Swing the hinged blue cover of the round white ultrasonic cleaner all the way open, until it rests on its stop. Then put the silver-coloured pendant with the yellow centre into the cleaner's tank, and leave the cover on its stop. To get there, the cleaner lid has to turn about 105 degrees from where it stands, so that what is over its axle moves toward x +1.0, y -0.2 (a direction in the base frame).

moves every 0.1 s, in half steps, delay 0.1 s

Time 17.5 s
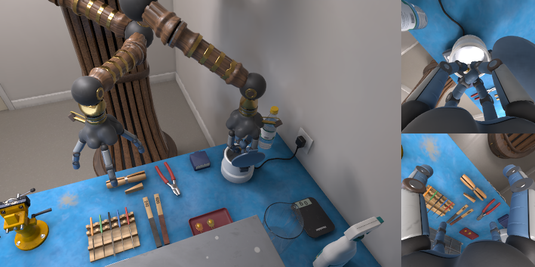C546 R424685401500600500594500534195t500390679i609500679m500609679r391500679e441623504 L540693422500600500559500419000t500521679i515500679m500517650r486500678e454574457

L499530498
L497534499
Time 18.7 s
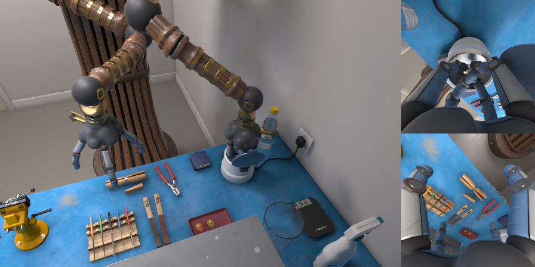C546 R424685401500600500594500534195t500390679i609500679m500609679r391500679e440623504 L540705422500600500559500419000t500521679i515500679m500517650r486500678e456582457

hold
Li505500500r495500500
Li506500500r494500500
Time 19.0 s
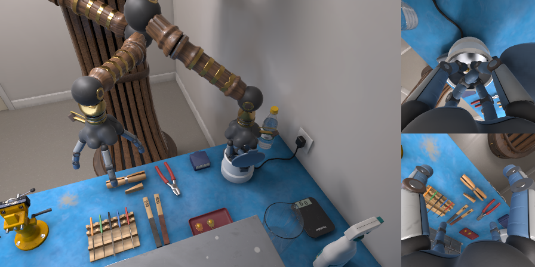C546 R424685401500600500594500534195t500390679i609500679m500609679r391500679e440623504 L540705422500600500559500419000t500521679i515500679m500517650r486500678e456582457

hold
Li503500501r497500502
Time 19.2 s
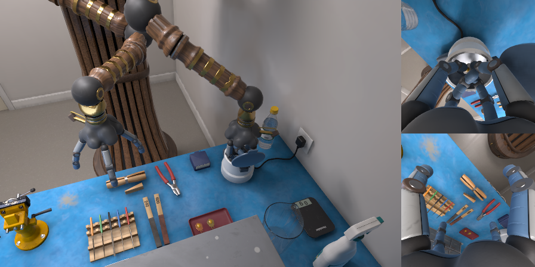C546 R424685401500600500594500534195t500390679i609500679m500609679r391500679e440623504 L540705422500600500559500419000t500521679i518500678m500517650r482500677e456582457

Li501500502r500500502
Li498500501r503500500
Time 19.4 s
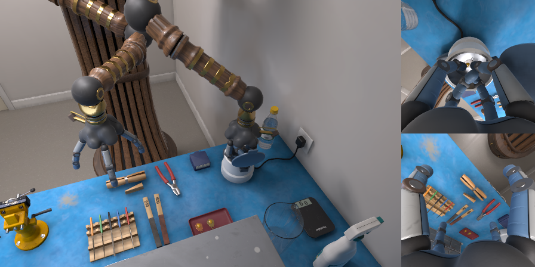C546 R424685401500600500594500534195t500390679i609500679m500609679r391500679e440623504 L540705422500600500559500419000t500521679i519500678m500517650r482500678e456582457

Li496500500r504499500
Li497500500r502500500
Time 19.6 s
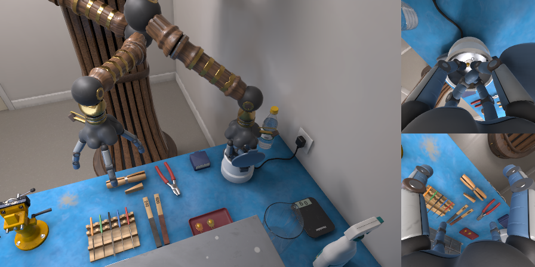C546 R424685401500600500594500534195t500390679i609500679m500609679r391500679e440623504 L540705422500600500559500419000t500521679i517500679m500517650r484500678e456582457

Li499500500r500500501
Li501500500r498500500
hold
Lr499500500
L498494501t500501499i505500500m500473523r495500500
